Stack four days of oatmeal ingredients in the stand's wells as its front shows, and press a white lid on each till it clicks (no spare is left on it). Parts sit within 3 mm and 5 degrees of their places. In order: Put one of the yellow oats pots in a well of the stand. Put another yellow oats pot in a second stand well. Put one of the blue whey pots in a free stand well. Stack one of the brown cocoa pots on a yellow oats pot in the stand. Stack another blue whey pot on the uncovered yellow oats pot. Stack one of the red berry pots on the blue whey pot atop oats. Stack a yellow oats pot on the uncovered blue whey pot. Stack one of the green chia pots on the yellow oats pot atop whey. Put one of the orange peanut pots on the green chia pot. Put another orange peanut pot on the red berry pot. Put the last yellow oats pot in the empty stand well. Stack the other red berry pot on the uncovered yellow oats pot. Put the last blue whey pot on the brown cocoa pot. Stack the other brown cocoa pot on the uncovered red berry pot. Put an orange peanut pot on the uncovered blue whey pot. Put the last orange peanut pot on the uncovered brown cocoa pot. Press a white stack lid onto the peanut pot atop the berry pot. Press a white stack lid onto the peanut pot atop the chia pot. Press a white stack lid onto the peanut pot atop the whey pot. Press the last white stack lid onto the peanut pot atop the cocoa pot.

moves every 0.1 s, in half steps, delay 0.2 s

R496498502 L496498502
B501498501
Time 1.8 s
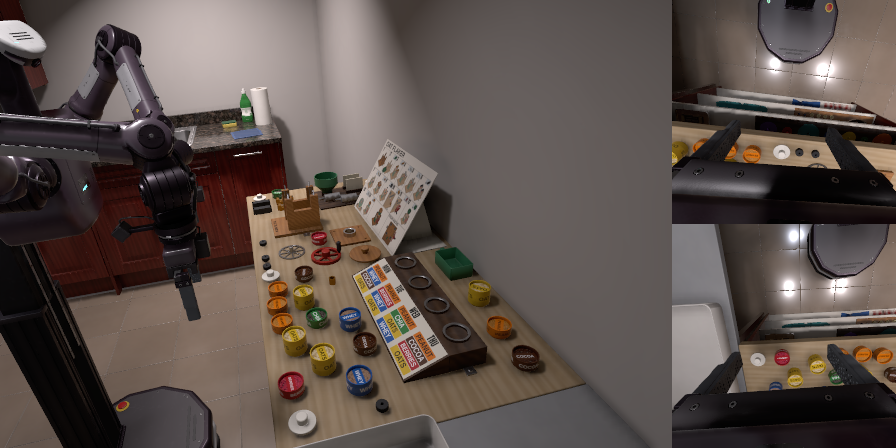C527 R428616408500600500473500596110e357527391 L393632509500600500473500596110e352514556

B503493503
L500500500 B506486505
B510478508
B513471510
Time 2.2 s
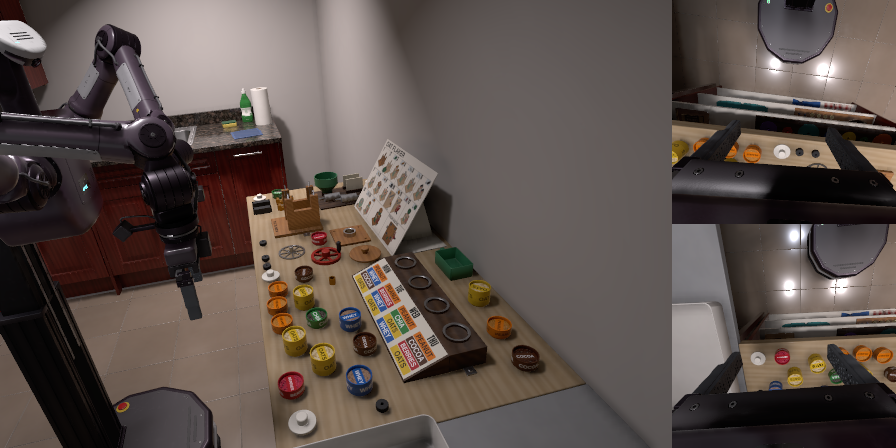C527 R431616407500600500472500596110e360527389 L395632508500600500472500596110e353514554

B515466512
B517461514
B520457517
L495498503 B522453518
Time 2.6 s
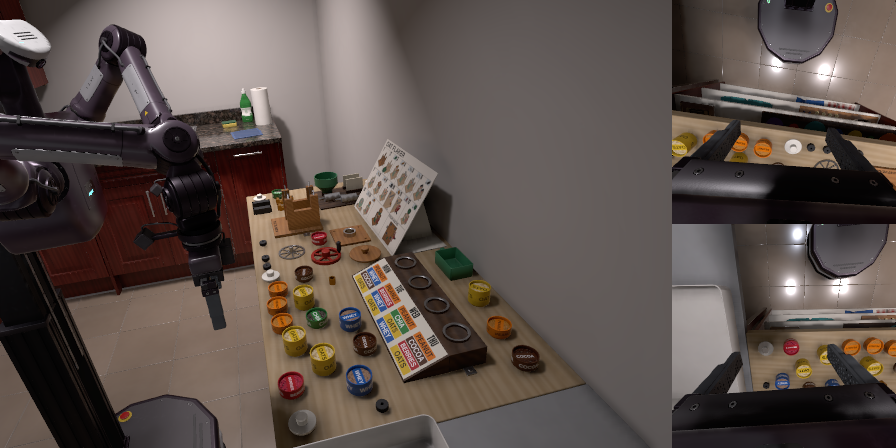C527 R445617399500600500468500595110e375527379 L405633498500600500468500595110e362514543

B523450518
B524448519
B524447520
B524447520
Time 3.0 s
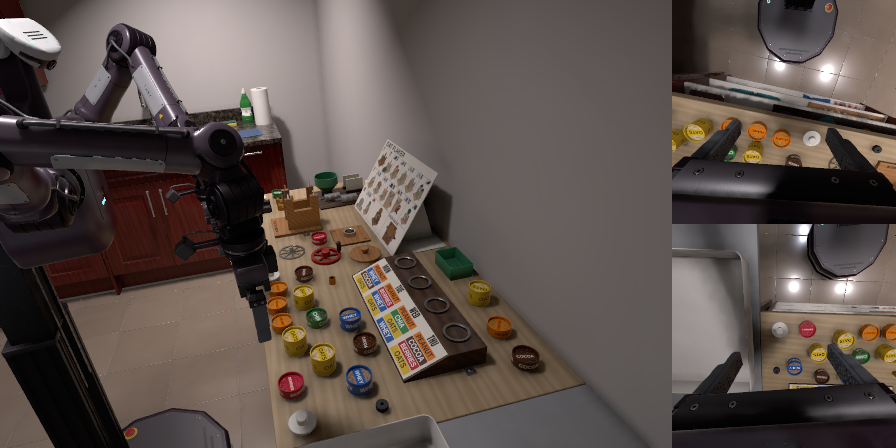C527 R463616391500600500464500593110e391527369 L419632488500600500464500593110e371514532

B524447520
B523449519
B522452518
B520456517
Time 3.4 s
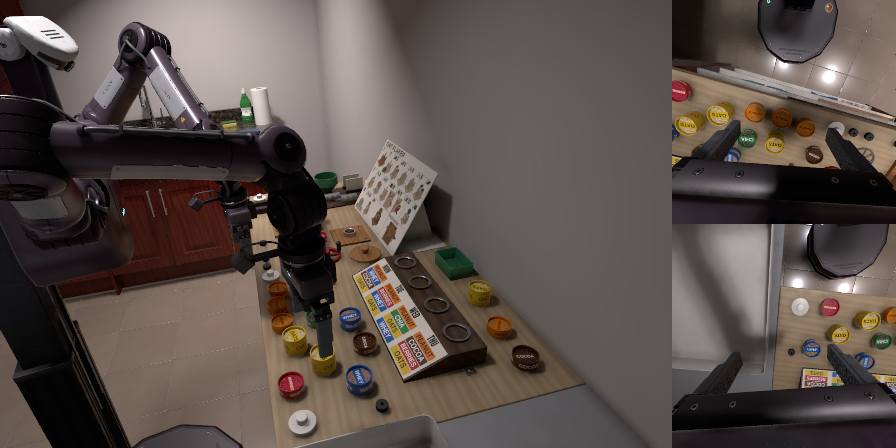C527 R487616381500600500458500591110e416527355 L436632475500600500458500591110e386514517

B518460515
B516465513
B513470511
B510476509
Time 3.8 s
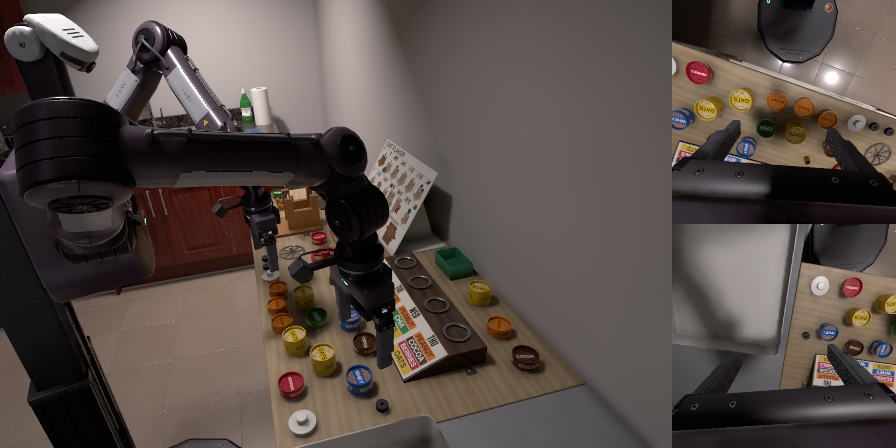C527 R506617375500600500453500588110e438527344 L451633466500600500453500589110e399514505

B507483506
B505491503
hold
hold
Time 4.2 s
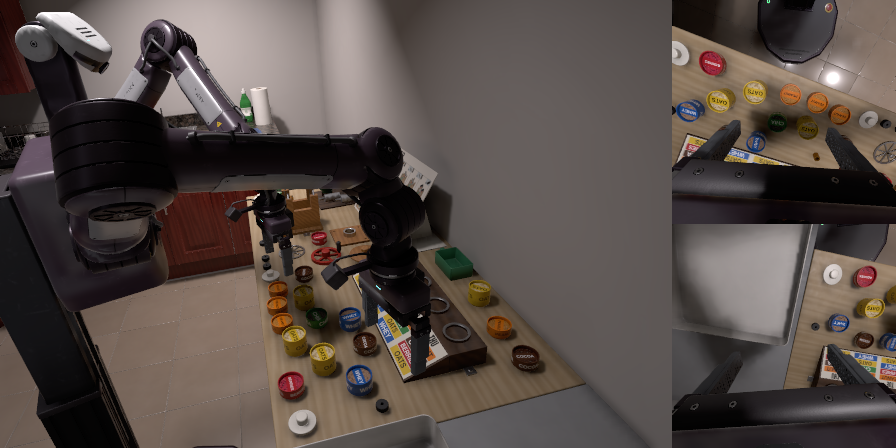C527 R516617372499600500451500587110e450527339 L459633462500600500451500587110e407514499

hold
hold
hold
hold
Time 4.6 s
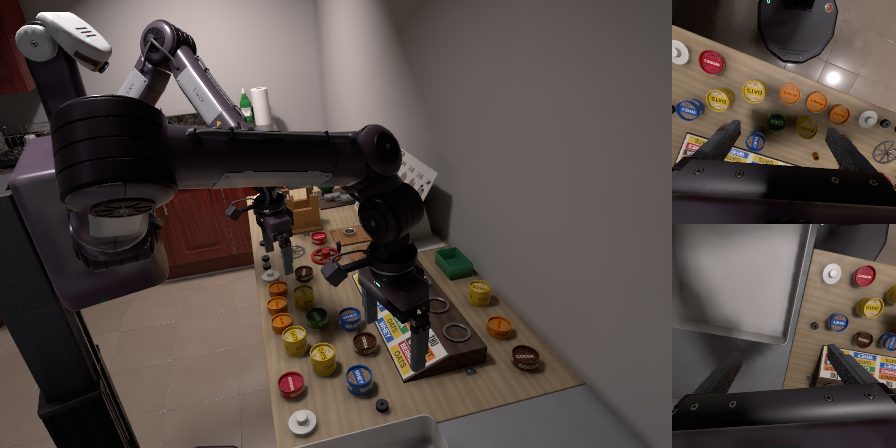C527 R516616373500600500451500587110e451527339 L458632463500600500451500587110e407514499

hold
hold
hold
R496500502 L496500502
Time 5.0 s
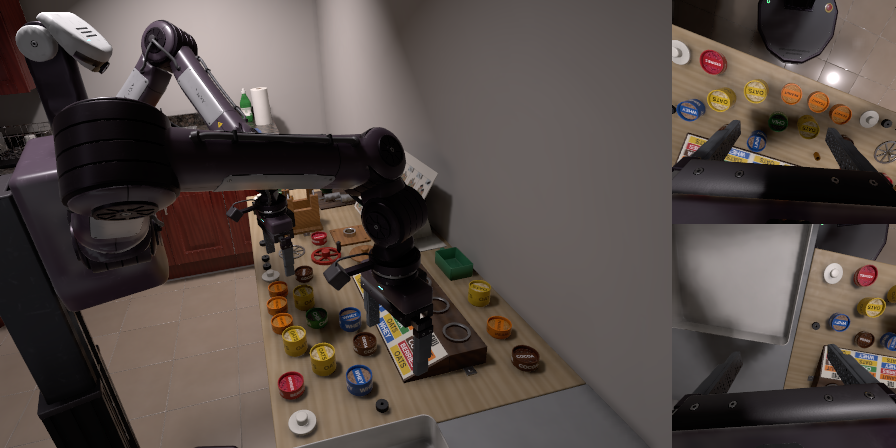C527 R516617372499600500451500587110e451527339 L459633462500600500451500587110e408514498

R497510500e505512504 L497510500e505514497
R498524499e505526504 L498524499e503528497
R497536500e505538504 L497538500e504540498
R497546500e506544502 L497546500e507546498
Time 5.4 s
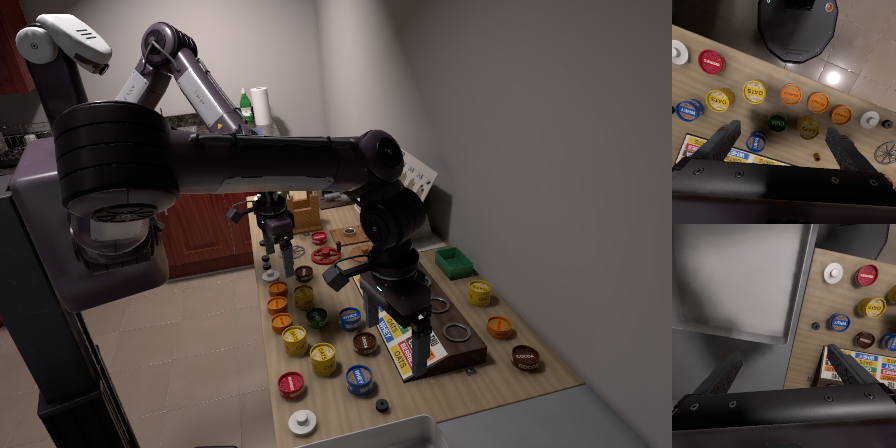C527 R516619372500600500451500587110e451530339 L458635462500600500451500587110e408517498

R496548502e507546501 L496548502e508548497
R494540500e506542502 L497542500e505544497
R494536500e505540504 L497540500e504542498
R497536500e505540504 L497538500e503542500
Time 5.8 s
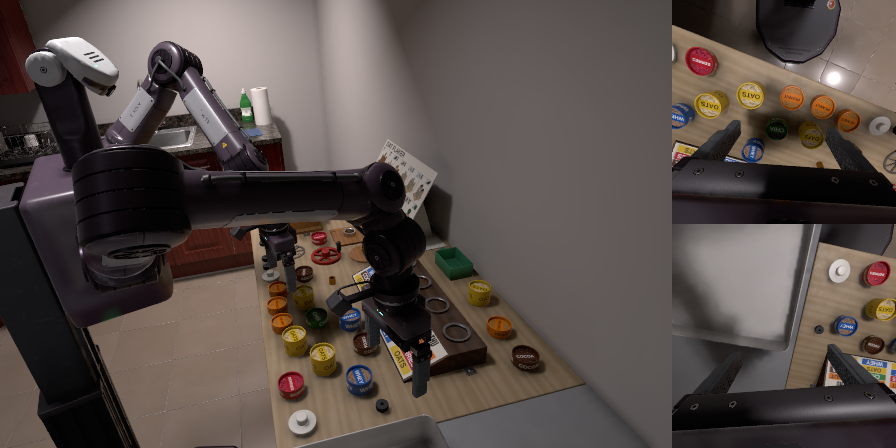C527 R516630372500600500451500587110e451540338 L459646462500600500451500587110e409527498

R497536500e505540504 L496536502e501542498
R497536500e505540504 L499536502e501542498
R497538500e505540504 L497538500e504542498
R496532502e503536505 L497532500e501540498
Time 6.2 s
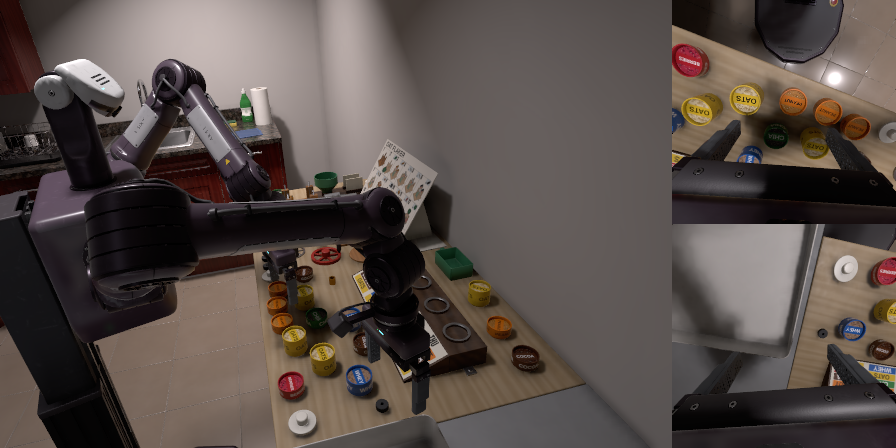C527 R516638372500600500451500587110e451546339 L458654462500600500451500587110e409533498

R496518502e500528506 L497520500e496530499
R497504500
hold
hold
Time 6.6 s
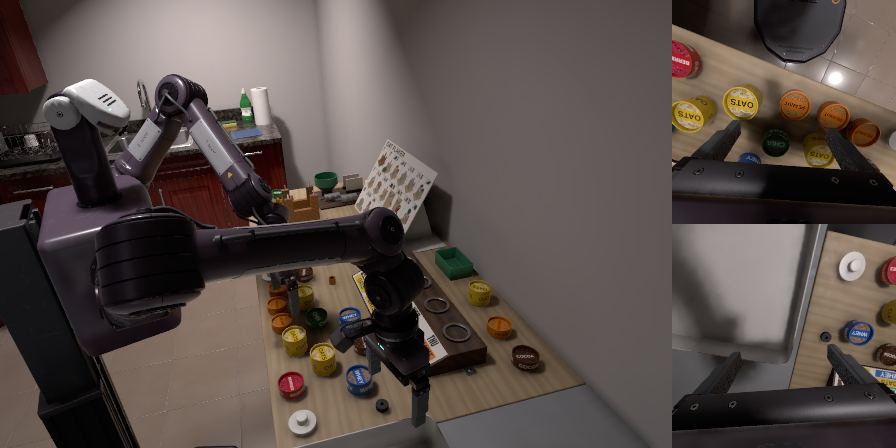C527 R516644372500600500451500587110e451555339 L459660462500600500451500587110e407542498

hold
hold
hold
R497498500
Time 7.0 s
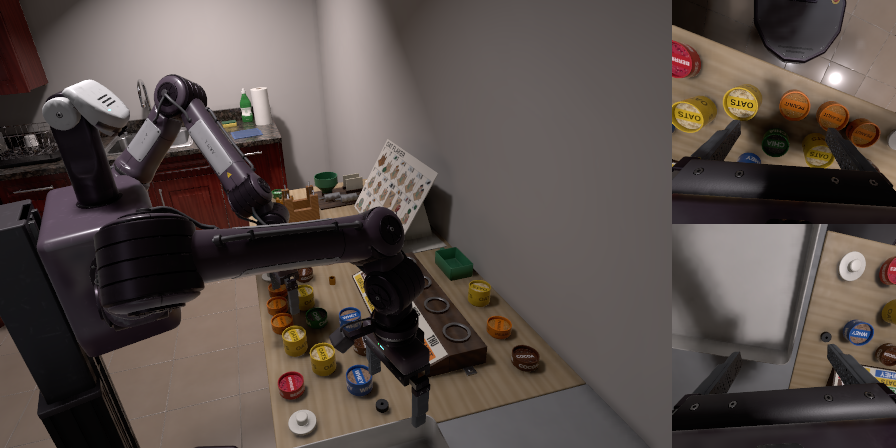C527 R516644372500600500451500587110e451554339 L459660462500600500451500587110e408541498

R498498496501498498500
R501498493504496495500
R505496491507494495500
R508498488507490495500
R511498488508488491500e493520481
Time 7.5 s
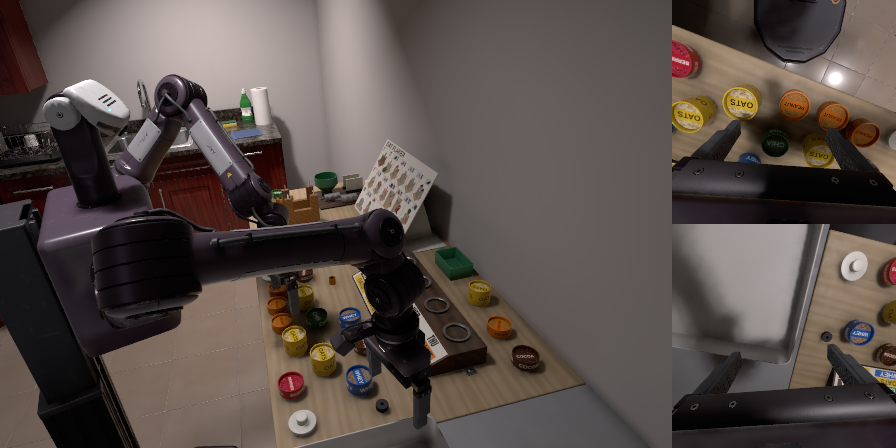C527 R517644371501600502450499587110e450555338 L459660462500600500451500587110e408541498

R512500486509488489500e491528474
R515502486511486491500e493530475
R516504488511482488500e493532475
R516506490512478486500e491536474
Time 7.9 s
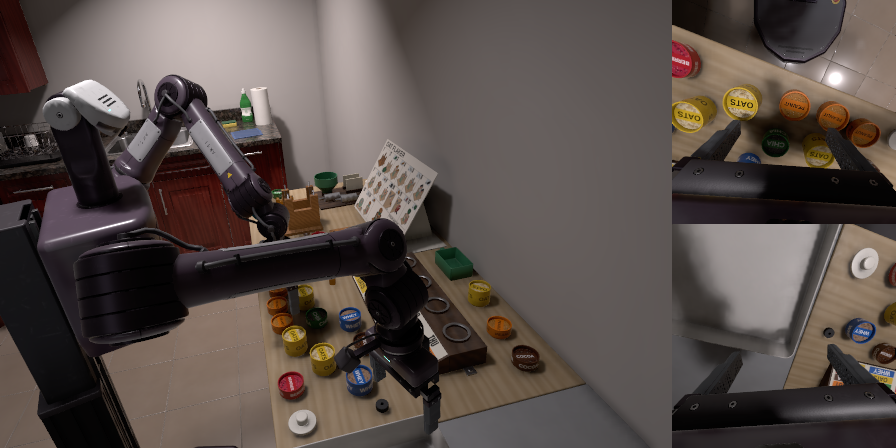C527 R520644368507599509441496581110e447561331 L459660462500600500451500587110e408541498

R518508495513476485500e494542473
R521512500512474484500e496548475
R523514507510472482500e500550479
R525516514510470480500e503554481
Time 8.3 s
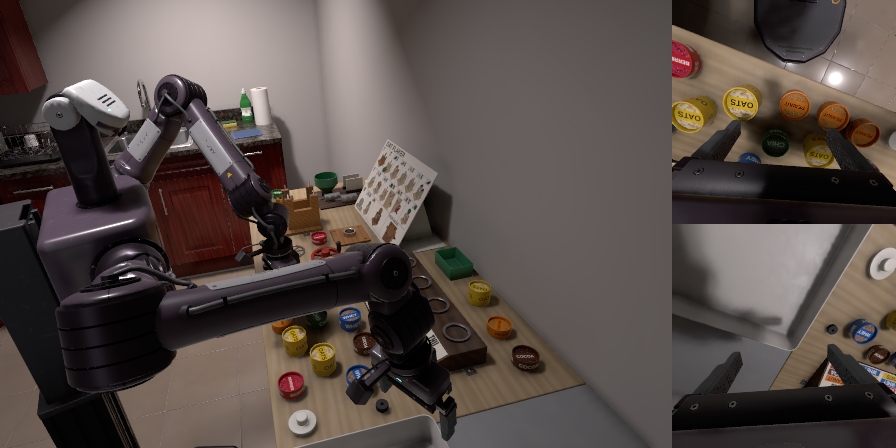C527 R524645366514597519430496571110e445567326 L459660462500600500451500587110e408541498

R528516522511466478500e505558483
R530518532510464477500e515566489
R531516543507462474500e520562496
R533512553505460473500e526556504
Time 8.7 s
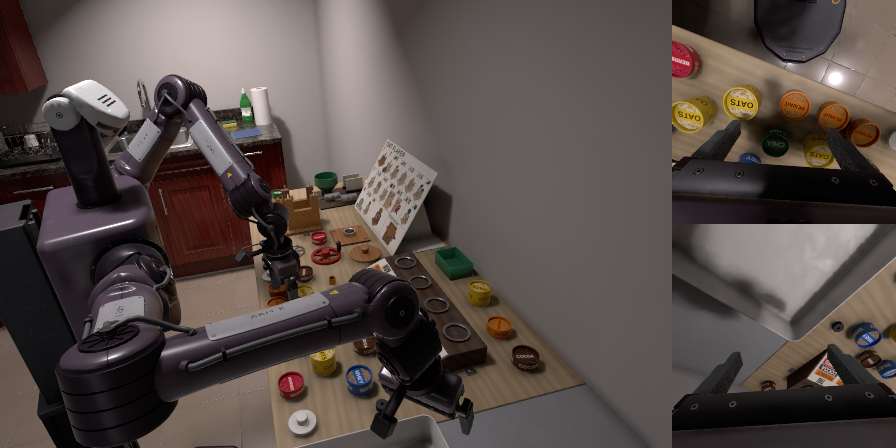C527 R532650369523591533413504549110e445582322 L459660462500600500451500587110e408541498

R535506563502458470500e533554511
R536500574502456467500e538552515
R536496583499454465500e541548523
R531494589495450463500e544542528
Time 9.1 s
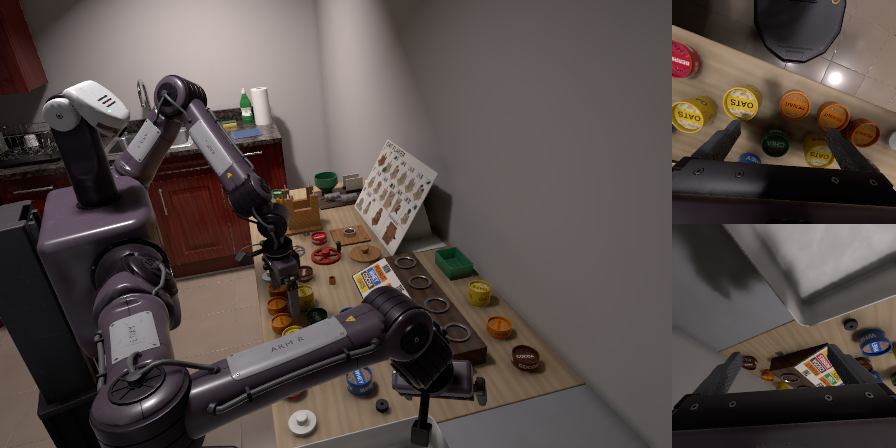C527 R540652382529585545405523520110e451594323 L459660462500600500451500587110e408541498

R526490595492448464500e549530535 Le505502497
R518492601486446464500e552520541
R510490610482438460500e554514548
R500492606479438463500e554500550
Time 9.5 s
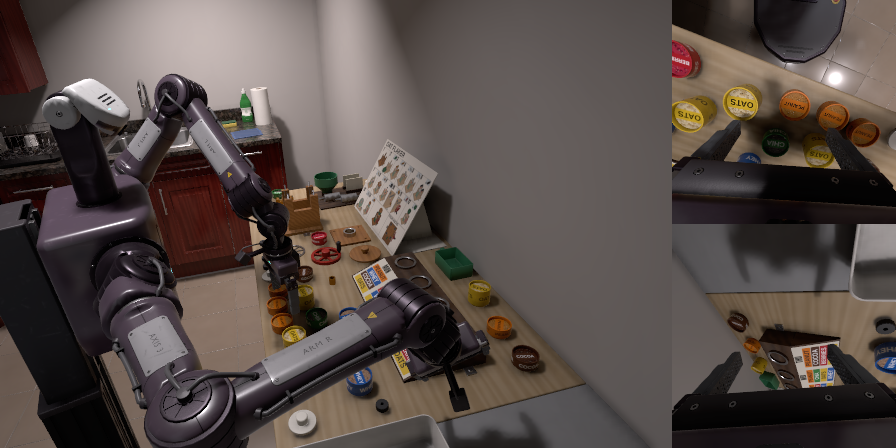C527 R547652399532579552411543488110e458599328 L459660462500600500451500587110e408541498

R491494598476438463500e549494551
R486492592473438461500e544484550
R484494582471438464500e543476554
R486490570469440462500e537470554 Le503504500
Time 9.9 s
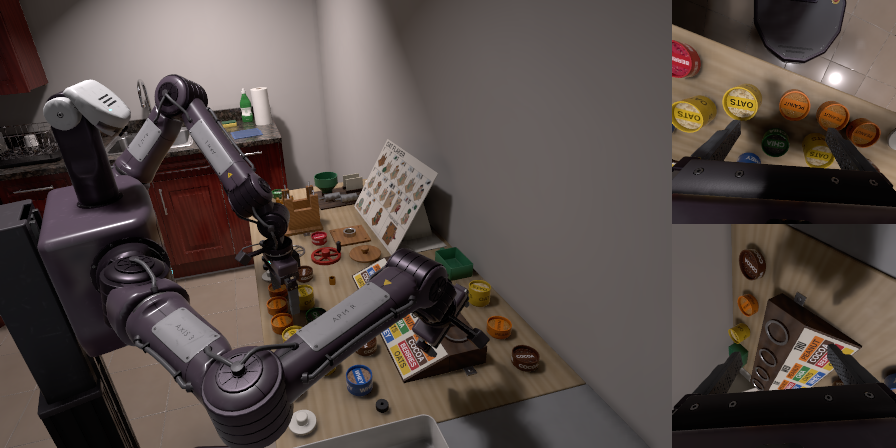C527 R548651422529579554443560443110e470600338 L459660462500600500451500587110e408541498

R487490560468444464500e531470549
R492486549469448465500e526466547
R494482537470452468500e520458544
R497482527471456469500e515460540
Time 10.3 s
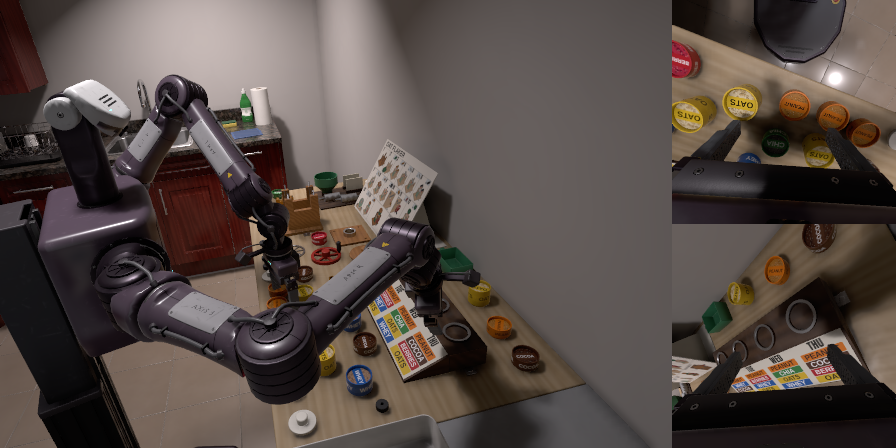C527 R546649440528584546499549413110e479592351 L459660462500600500451500587110e408541498

R500480521471460472500e512466537
R502480515474466475500e509464535
R505480510477472477500e505466528
R503482505479476481500e503472524
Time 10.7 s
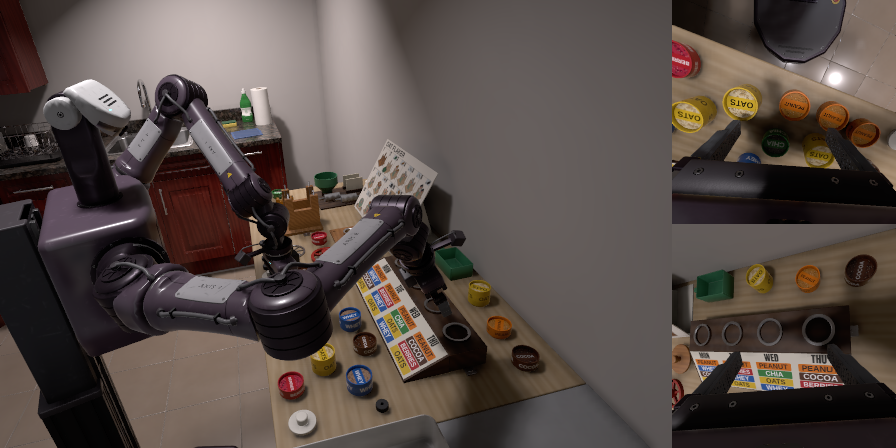C527 R546645446534587537538524411110e481583359 L459660462500600500451500587110e408541498

R503484503482480484500e503476524
R503486503486486488500e501482517
R500488503491490492500e501488514
R500492500495494496500
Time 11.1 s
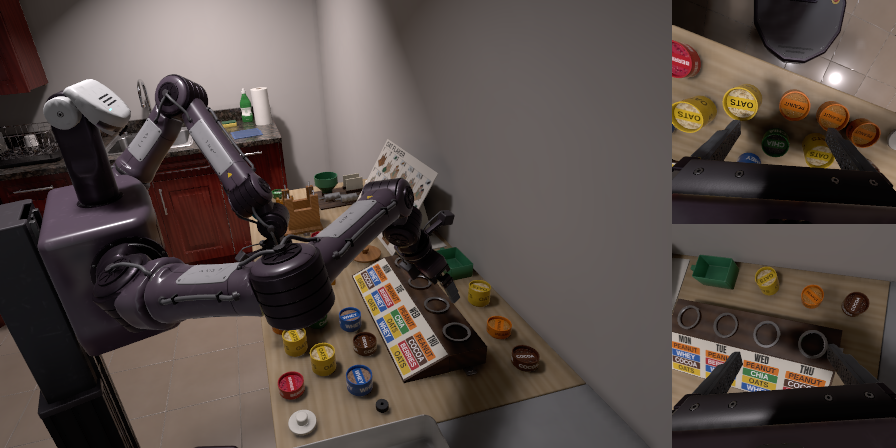C527 R548643447539587531554506416110e481578362 L459660462500600500451500587110e408541498

hold
hold
hold
hold
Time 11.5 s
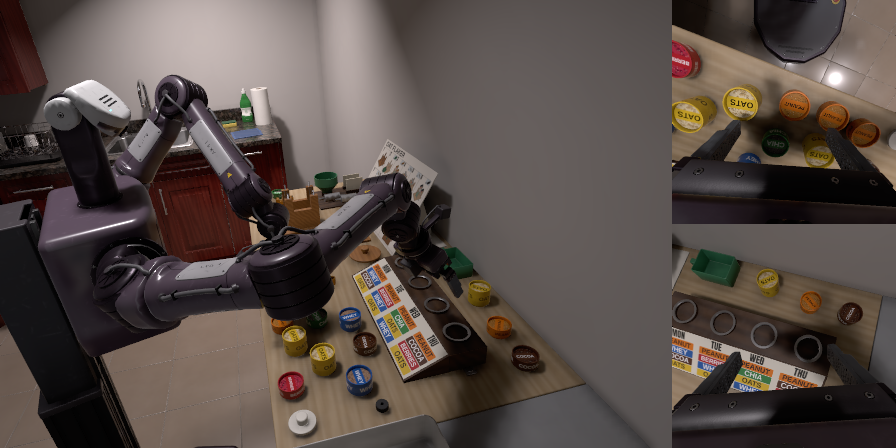C527 R548641447540587529558500419110e481577363 L459660462500600500451500587110e408542498

R496498502
R493496502
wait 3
R500500506500500497462 L497498503499498502462
R508502512501502496500 L498498506497494503500
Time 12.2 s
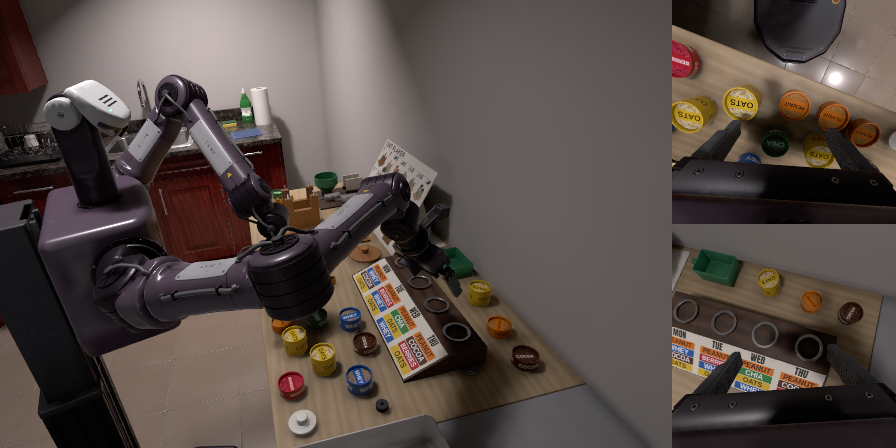C527 R548641447540587529558501419110e481576363 L459660462500600500451500587110e408542498

R517506523504502495500 L499500510496488507500
R526510531505502494500 L501500514494482510500
R537514540505504491500 L503498518489478512500
R544518550508504488500 L500498521487474515500
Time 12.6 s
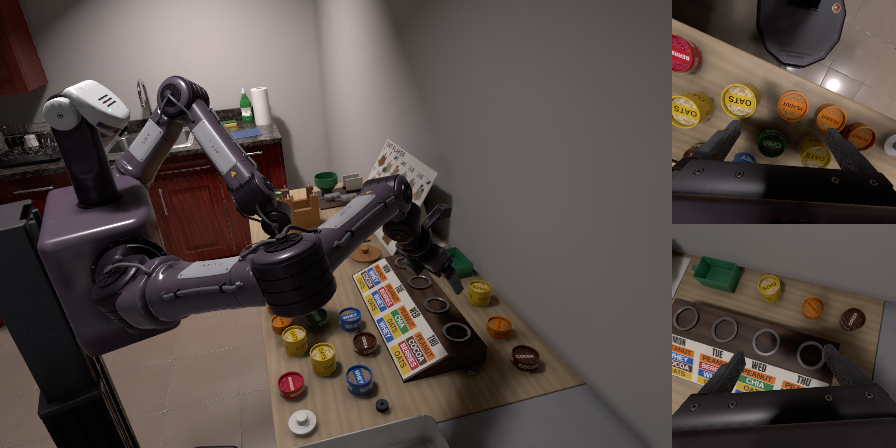C527 R551642450543585531557500418094e482577365 L459660463495600498445499584107e408543500

R550522555509504487500 L501500523485472517500
R555526556508506485500 L503500521487472515500
R553528558508506485500 L501500520485472514500
R552530556510504485500 L501498520484472512500
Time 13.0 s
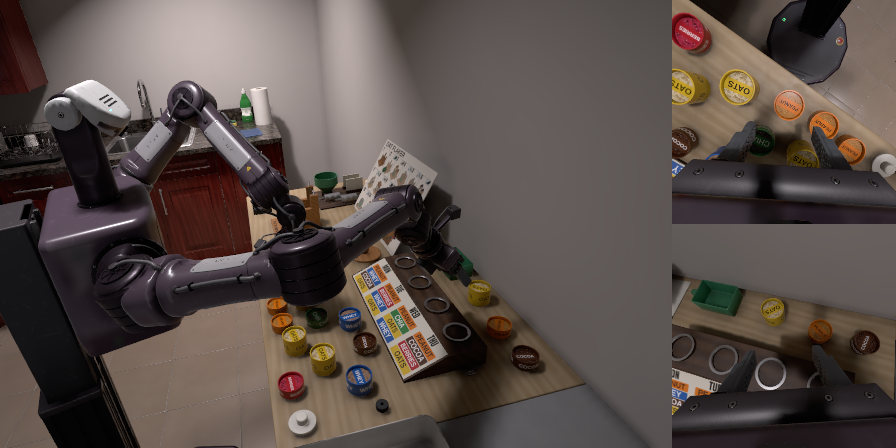C527 R564648463552578533554500416072e486582378 L460660469485598484428500569072e410548510

R552532553510504485500 L501498520482472511500
R550534552508506485500 L501500520482472511500
R546534548506504487500 L503502521482472511500
R540532543505504488500 L503502521481472510500
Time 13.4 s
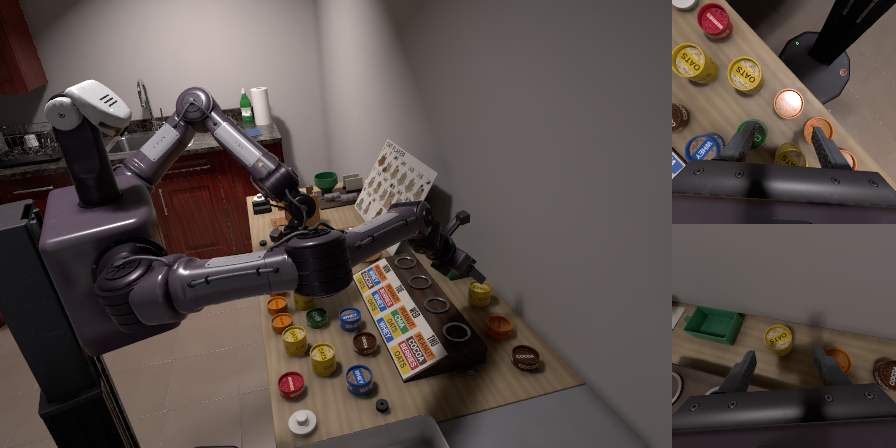C527 R576656475561570536550500414072e488589392 L461660473481593468414500552072e409554522

R529532531505504491500 L503502521481472507500
R517530520504502493500 L504500520481472507500
R508522509 L504500520481472507500e479550557
R503512505503500497500 L503502518479472506500e475554555
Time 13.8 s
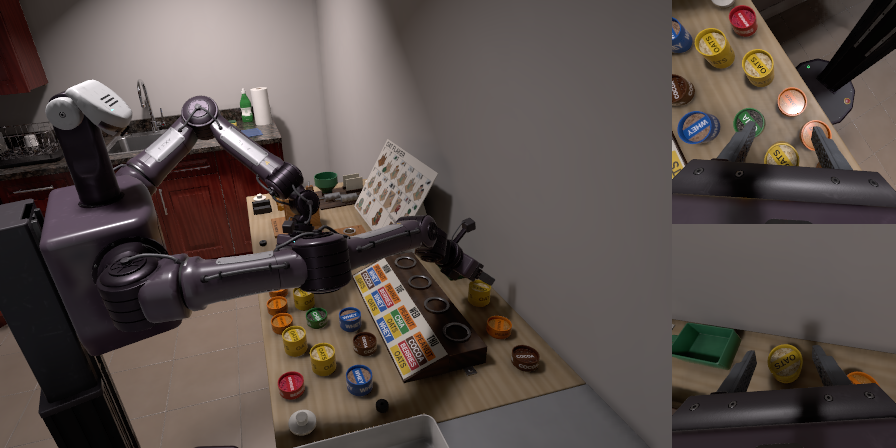C527 R584664482567565537548500413072e487598403 L463661478483585451405500532072e405562533

R500504503 L504504520479472503500e470548549
L506502521480472501500e469546544
L506502521480472501500
L504504520480474501500
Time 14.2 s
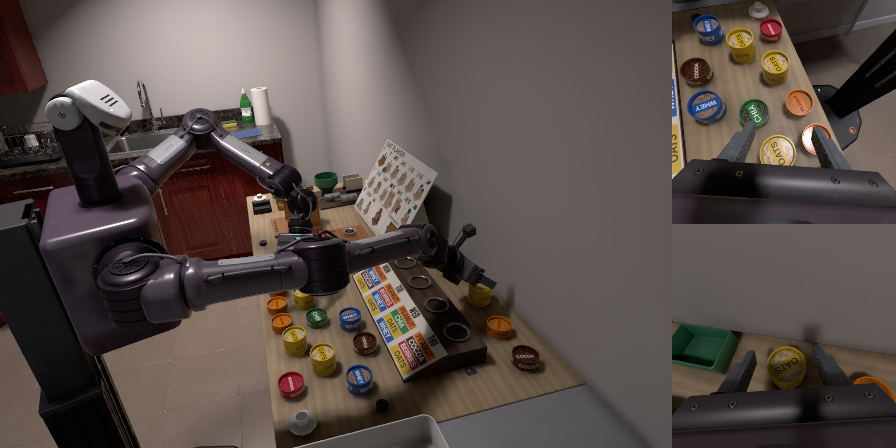C527 R585666483567564537548500413072e487600405 L464661482493576435401500511072e397572546

L504510517482478500500
L504514514486480498500
L501516508490486499500
L499516504494492500500
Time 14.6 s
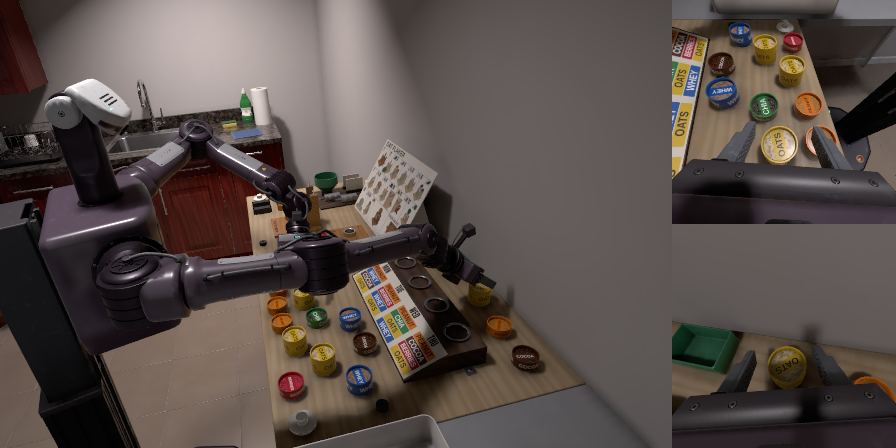C527 R585666484567564537548500413072e487599405 L465663486504567426400500494072e391579551

L500510500
hold
L498498499
hold
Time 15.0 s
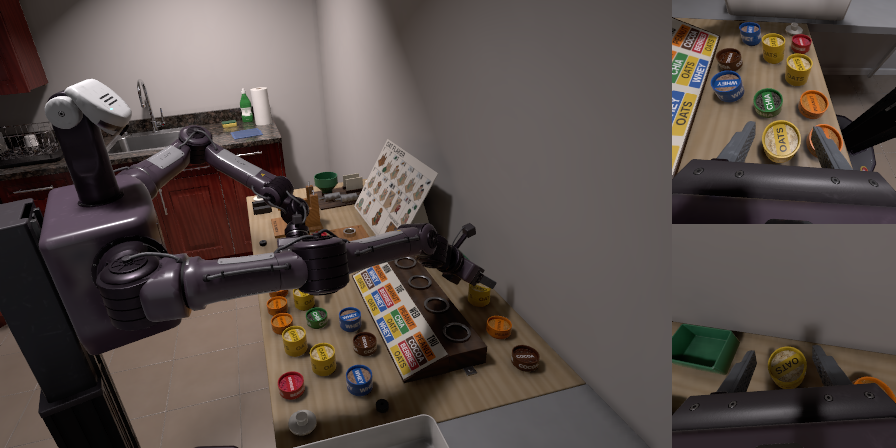C527 R585666484567564537548500413072e487599405 L466666487508564424401500489072e389583554

hold
hold
R497498495
L497498497
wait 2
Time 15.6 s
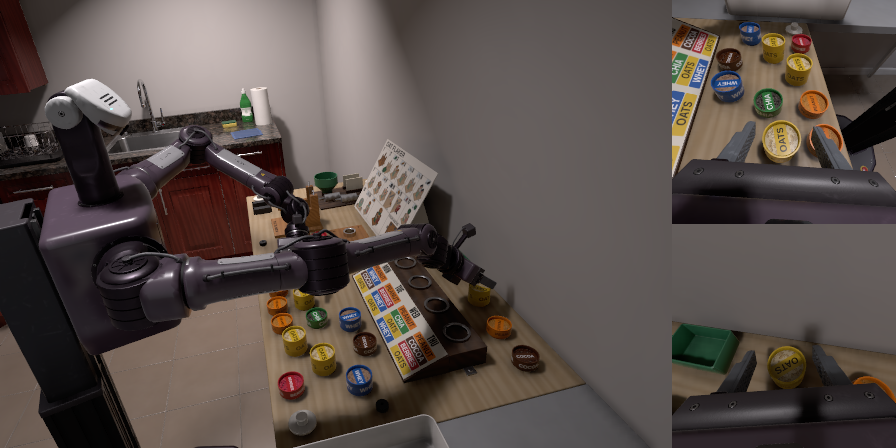C527 R585666483567564537549500413072e487599404 L466666487508565424401500489072e389583554

hold
R495508496
R495520493
R495530493
R495534496
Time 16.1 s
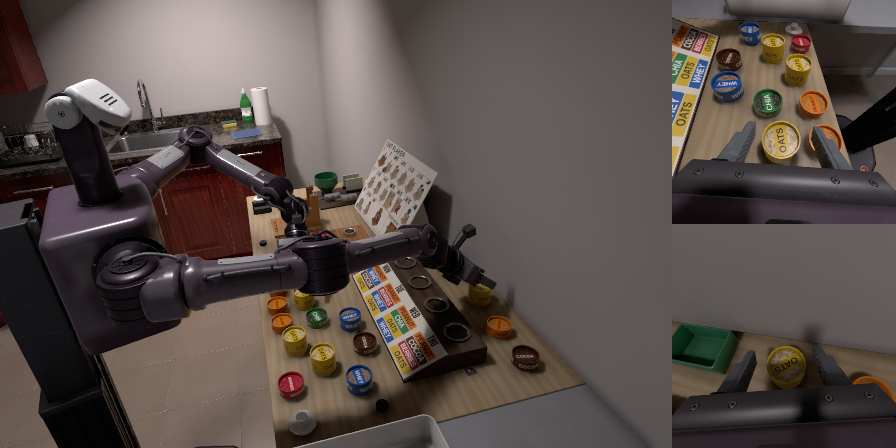C527 R585667483567564537549500413072e487601404 L466666487508565424401500489072e389583554

R496530499
R497518497
hold
hold
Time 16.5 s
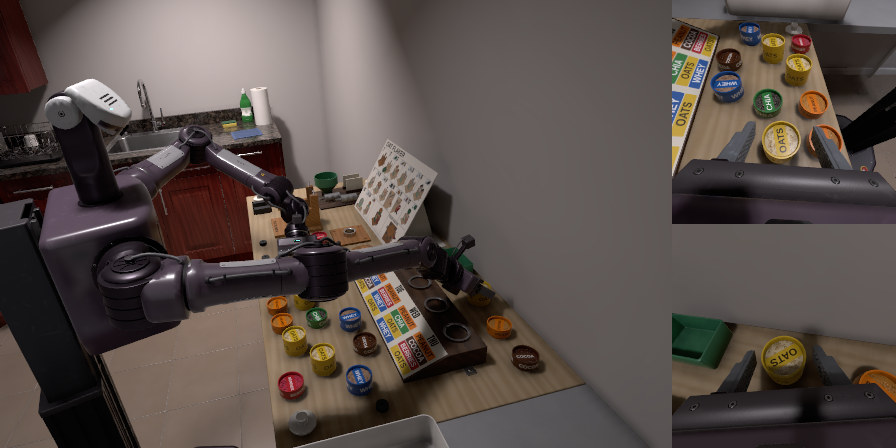C527 R585674483567564537548500413072e486604406 L466666487508565424401500489072e389583554

hold
R497498497499500502479
hold
L497498500
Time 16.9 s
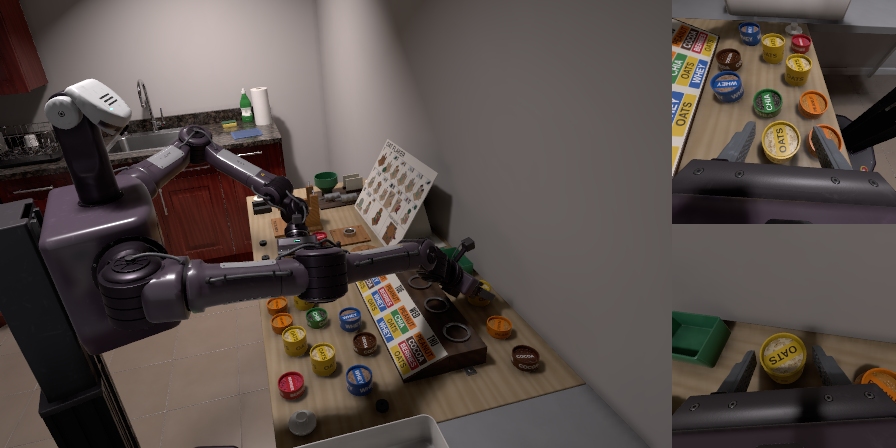C527 R585675482567564537549500413072e486605406 L466666487508565424401500489072e389583554

hold
hold
hold
R494492498
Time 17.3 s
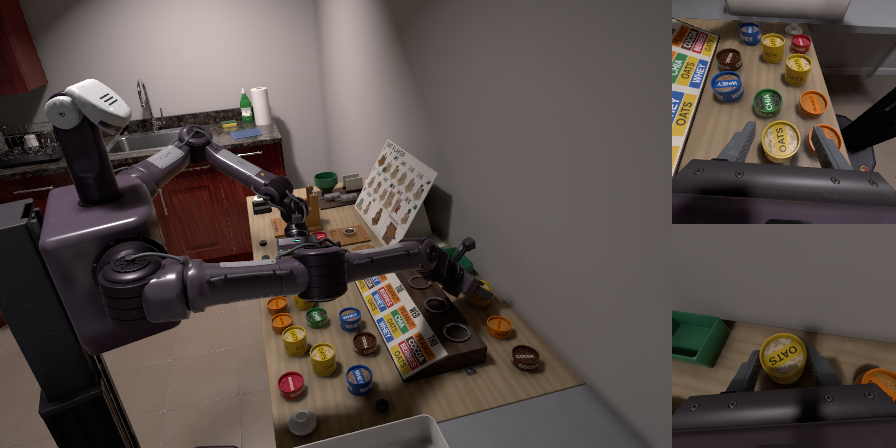C527 R585675483567565537549500413055e486605407 L466666487508565424401500489072e389583554

R494482498501500498495
R491466498
R484450500
R468440503e506458484
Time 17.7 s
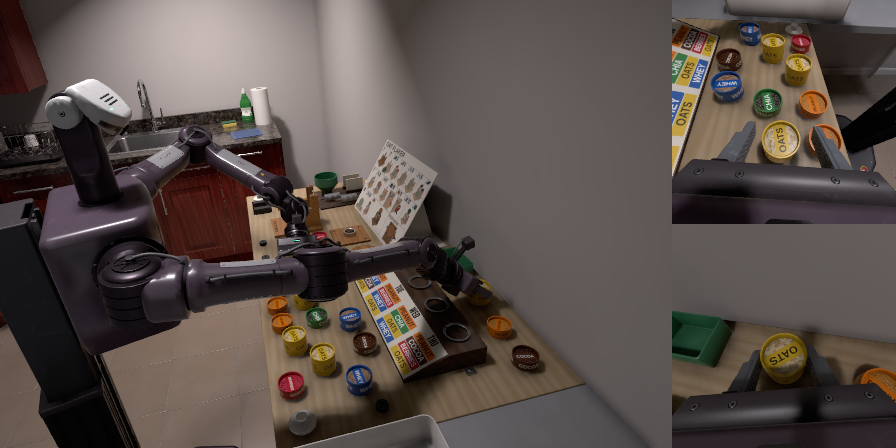C527 R584674483567564537549500413055e486604406 L466666487508564424401500489072e389583554

R447436506
R428442509
R416450514
R409466516
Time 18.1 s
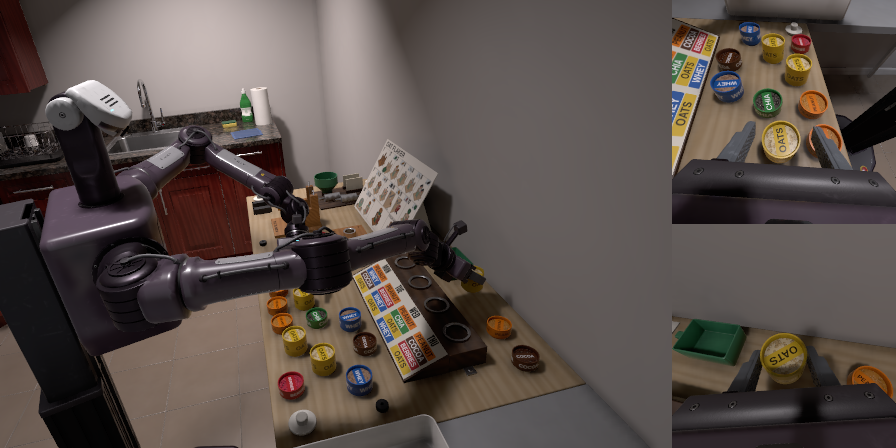C527 R576660484567564537548500413055e488592396 L466666487508564424401500489072e388584554

R403480516
R412494516
R427508513
R447516509
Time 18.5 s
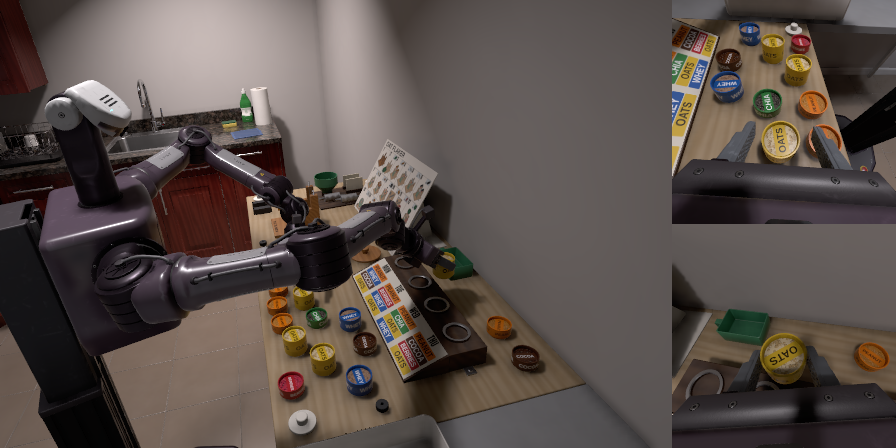C527 R556654488567564537549500413055e488587391 L466666487508564424401500489072e388584554

R468520503
R483514501
R493506499
hold
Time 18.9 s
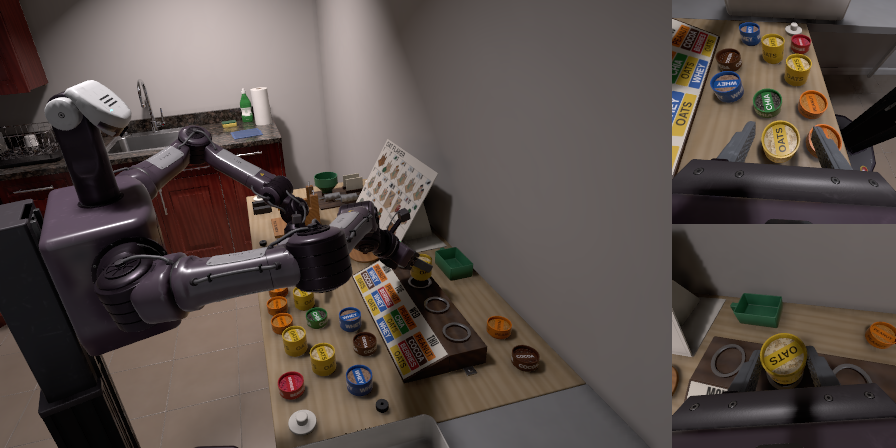C527 R546657490567564537548500413055e488589391 L466666487508564424401500489072e388584554

hold
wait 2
R501500498
hold
hold
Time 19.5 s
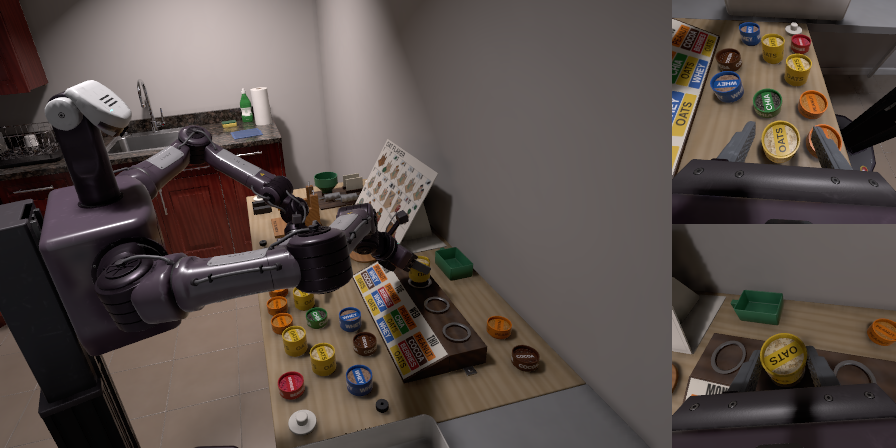C527 R546658490567564537549500413055e488589391 L466666487508565424401500489072e388584554

hold
R497502500 L501510498498500499500
R497510500 L501522498
R498516499 L501532498
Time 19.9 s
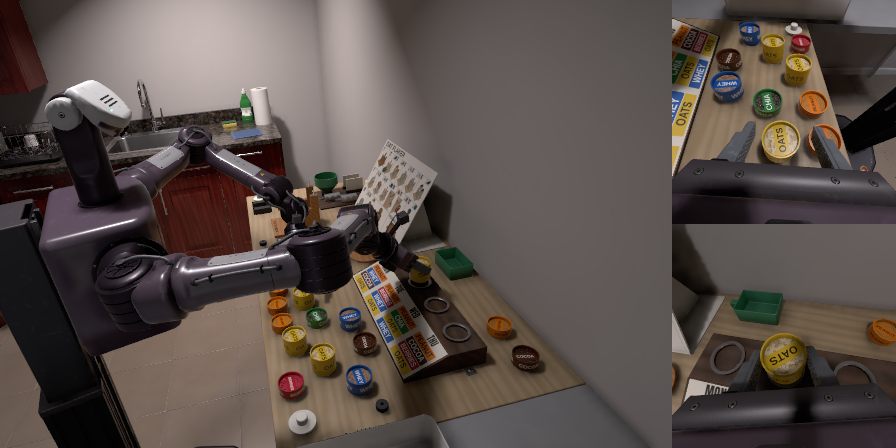C527 R546658490567564537549500413055e488589392 L466666487508564424401500489072e388584554

R498516499 L501536498
R498512499 L498530499
R498506499 L498520499
L498508499501498498500
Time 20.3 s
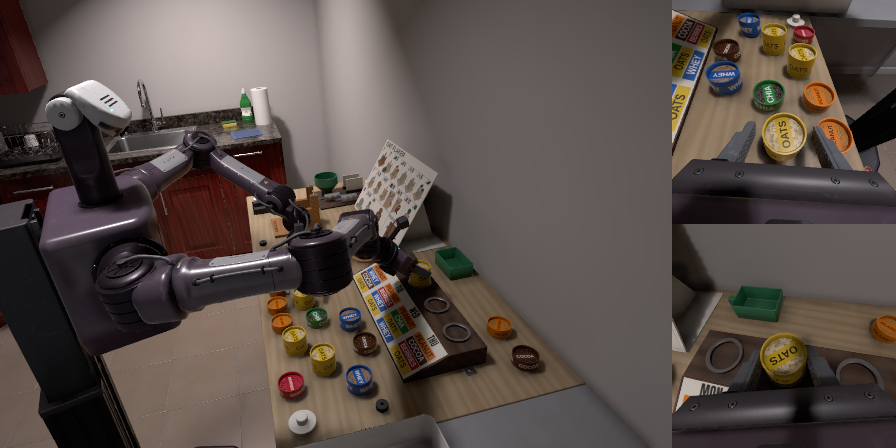C527 R546662490567564537549500413055e488591392 L466674487508564423401500489072e391588553

hold
hold
R498498499500500500516 L498498499500500500479
hold
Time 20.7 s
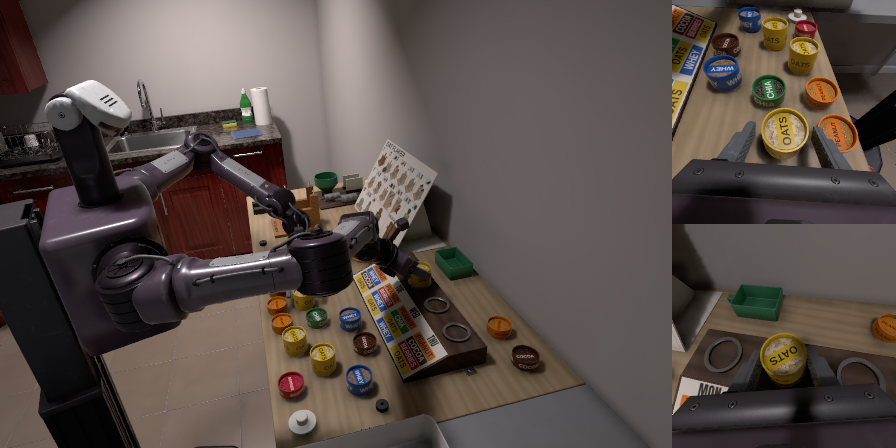C527 R546662490567564537549500413055e488591392 L466675487509564424401501488072e391589553

hold
hold
hold
R497498497
R497496497 L497496497
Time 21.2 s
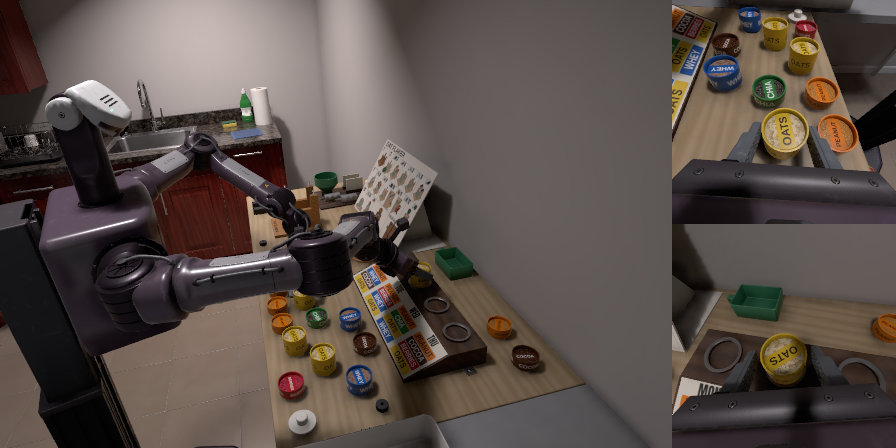C527 R546662490567564537549500413071e488591392 L466675487509564424401500488055e391589553

R498488499 L497490497500500500496
R497474497 L500478500
R494458495e498480499 L503462503
R491448486499502502500e497472495 L509450502500496500500
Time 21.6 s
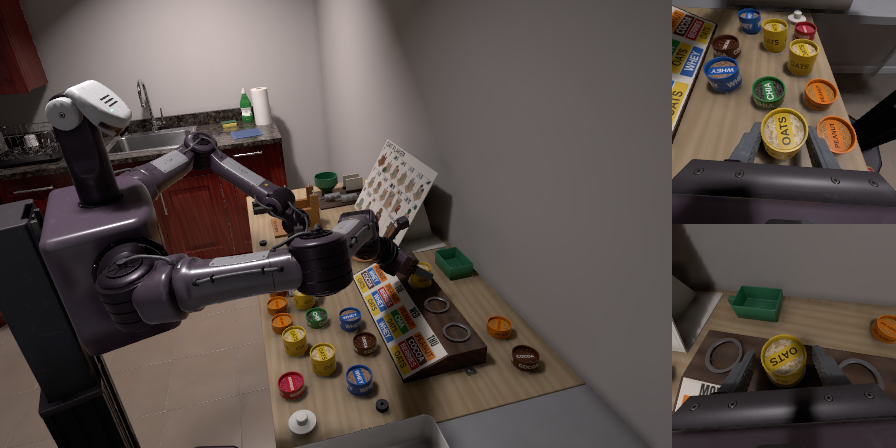C527 R546661490567564537549500413071e488591392 L466674487509564424401500488054e391588553

R481456467497504503500 L527452508500490500500
R468474445496506507500 L549458517500482500500
R460490425495508509500 L570464524500474500500
R452500412495508509500 L584472529500470500500
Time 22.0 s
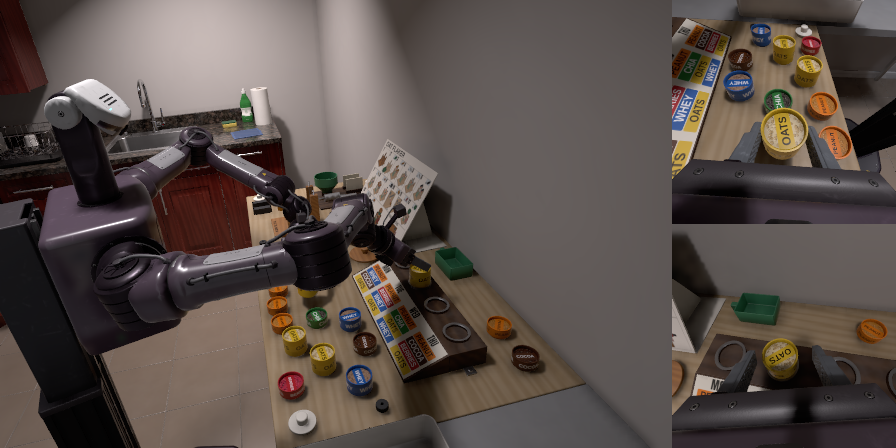C527 R542651483566567534546500411071e488585386 L473663489515564425402500481054e390584554

R449508407495508512500 L589476533500468500500
R447508406495510512500e488492438 L589476533500468497500
R446510404495510512500 L589478533500466497500
R444514406494510513500 L590480534500466500500
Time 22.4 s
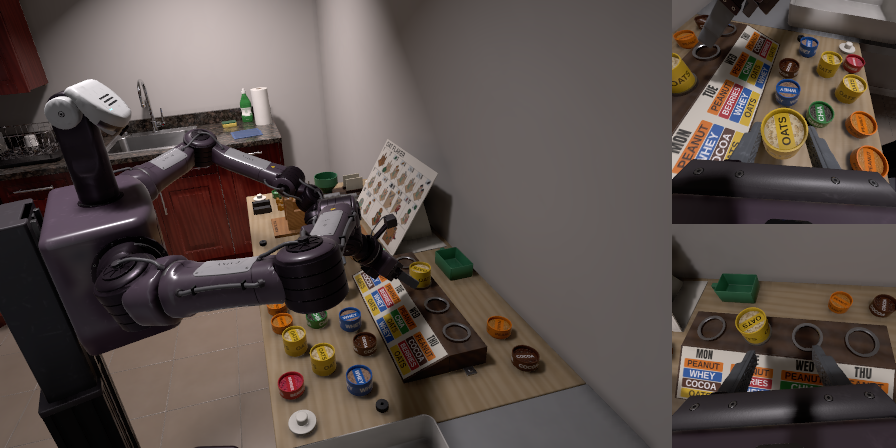C527 R533652466563572529541500409071e486584374 L490658495530564429408500461054e393586552

R447520406494510513500 L589484535500466500500
R451524404494510513500 L589488535501466498500
R450526403494510513500 L589492535501468498500
R447528406495510512500 L587494534500468500500
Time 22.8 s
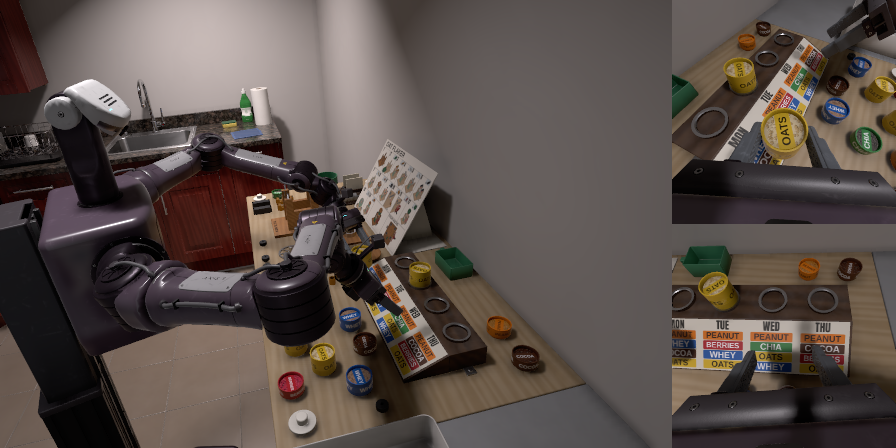C527 R521655445558578521535500406071e482584360 L511655503547564439421500439054e400588548

R446530410495510512500 L584494534500468500500
R446530416496508510500 L577498533501470498500
R453530429498506509500 L563506529501474498500
R461530447498506509500 L545514521501480498500
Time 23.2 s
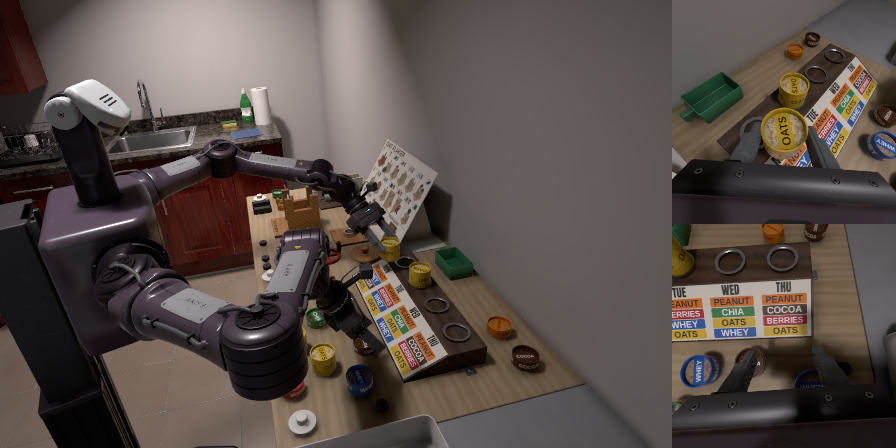C527 R508663422552584515527500404071e471591340 L533654511561564453440500420054e413592538

R475528468 L528516514501488498500
R485520484499502502500 L511518509500494500500
R492510493 L502510504
R496502499
